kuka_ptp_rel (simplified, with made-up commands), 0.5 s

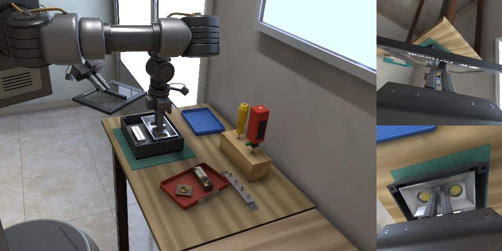R joints 93 36 -114 116 -69 -7 9, 450 -251 51, 0 0 -100, -36 -93 0, 11. L joints 66 36 -91 132 -29 -31 80, 390 -9 121, 21 -79 -58, 96 27 -1, 11. Torso joints 714. Base. Camera -219 -1026 658, 63 59 -50, 71 -70 6

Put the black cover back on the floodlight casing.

R: PTP_REL {A1 -0.08, A2 0.00, A3 -0.02, A4 0.01, A5 0.04, A6 -0.06, A7 -0.01}
R: GRIP(22.2)
L: GRIP(0.0)
